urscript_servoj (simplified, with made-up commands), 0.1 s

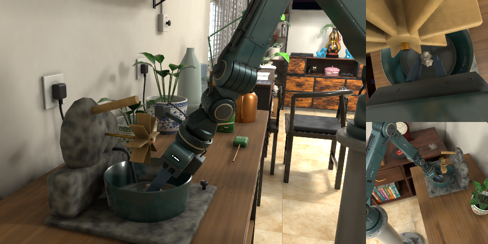R joints -39 46 115 21 -7 38, 455 238 50, 55 -1 -84, -3 -100 0, 31. Camera 231 870 363, 25 -93 -25, -96 -27 2
servoj([-0.6767, 0.7981, 2.0090, 0.3650, -0.1204, 0.6629])
rq_move(184)

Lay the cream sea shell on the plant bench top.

servoj([-0.7104, 0.7012, 2.0731, 0.3787, -0.0781, 0.6803])
rq_move(192)
